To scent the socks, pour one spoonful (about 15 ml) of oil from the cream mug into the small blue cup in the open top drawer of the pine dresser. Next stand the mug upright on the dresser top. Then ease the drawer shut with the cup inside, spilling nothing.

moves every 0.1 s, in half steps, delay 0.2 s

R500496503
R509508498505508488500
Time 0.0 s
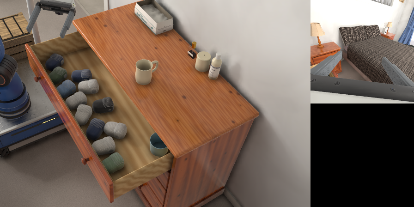C548 R408730541479527406403503522128

R525530489514518467500
R540548482521526451500
R546554480526530441500
R548556480526536438500
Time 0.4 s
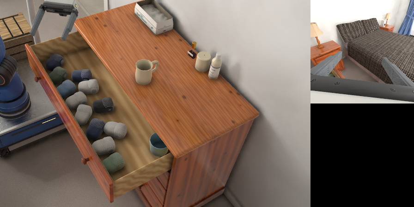C548 R411734540476536410406515531128

R551556480525540440500
R551556483525544442500
R548552483524548445500
R547550484524550448500
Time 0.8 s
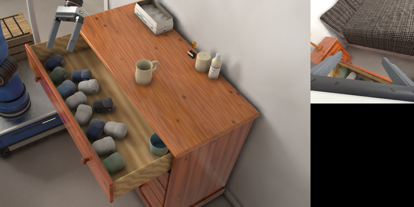C548 R422747535476562426431543559128

R548550483523550449500
R548546485522554452500
R548546485522558455500
R546546487523560459500
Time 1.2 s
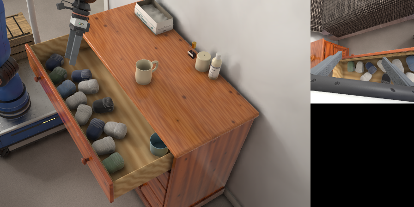C548 R432758532480582447476548584128

R545542485523562462500
R545542485524562464500
R546542487524562464500
R546540487525564468500
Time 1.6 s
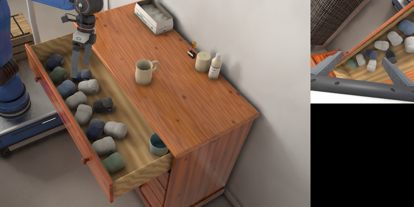C548 R442768529486594470528533590128

R546538487526566472500
R545540485527568477500
R544536487529568478500
R546536487529566478500
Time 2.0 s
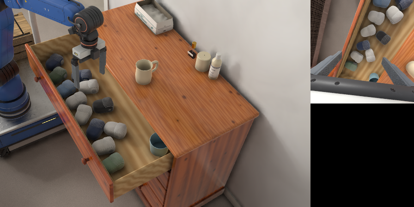C548 R451776526497599490566510574128

R548534485529566478500
R545534485531568481500
R545534485534568484500
R547532484536566487500
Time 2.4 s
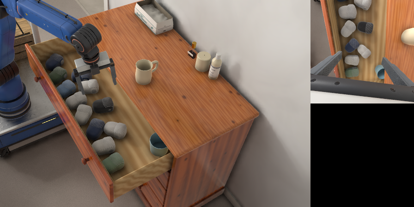C548 R462785522514598510595483528128

R547530484536566487500
R547532484538566489500
R547530484538566489500
R551536480539564490500
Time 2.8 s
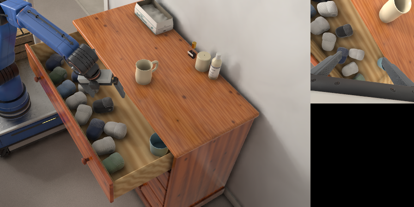C548 R472792519531592525594475475128

R557542475540562492500
R566550470543562492500
R574554466543560492500
R581566460535548494500
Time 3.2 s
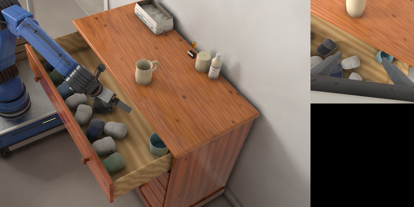C548 R483801514549581532570484430128

R587576455520528496500
R592584451507512496500
R593586449
R586580453
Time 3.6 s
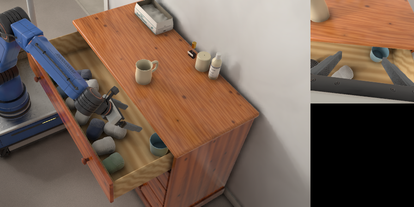C548 R500816505561573532547500412128

R577570461
R550544473
R524518488
hold
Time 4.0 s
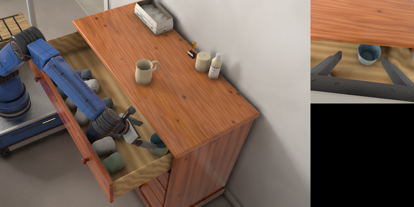C548 R516830497561572532546500411128

hold
R498496501500500500500
hold
R502500499
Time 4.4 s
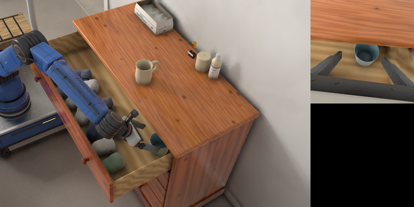C548 R519833495562572532546500411128

R512518490
R524542485
R540558498
R547556515502500499500
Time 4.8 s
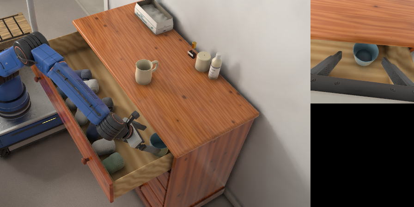C548 R521836494561572532546500411128

R544548523
R531534518
R518514511
R505500503
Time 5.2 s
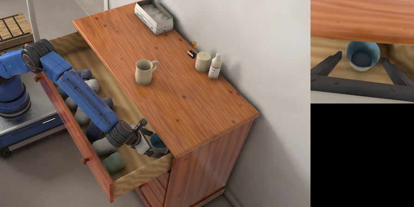C548 R529848496561572533547501411128

R498494501
R498496501500500500496
hold
hold
